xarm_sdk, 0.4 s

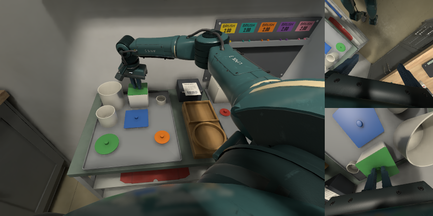R 602 -327 958, 11 -15 -98, 80 60 0, 14. L 329 280 1273, 0 0 -100, 0 100 0, 110. Base. Head -40 45. Camera 89 -51 1377, 54 -46 -71, -65 -76 0
right.set_servo_cartesian([602.1, -326.6, 958.0, 179.8, 10.6, 126.9])
right.set_gripper_position(107)
left.set_servo_cartesian([329.0, 279.6, 1272.7, -179.9, 0.2, -180.0])
left.set_gripper_position(850)
base.move(0.0, 0.0, 0.0)
head.move(-40.2, 45.1)

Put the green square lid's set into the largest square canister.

right.set_servo_cartesian([602.1, -326.7, 977.1, 180.1, 10.1, 127.0])
right.set_gripper_position(1)
left.set_servo_cartesian([331.3, 278.6, 1272.6, -180.0, 0.1, -180.0])
base.move(-0.1, -0.1, 0.0)
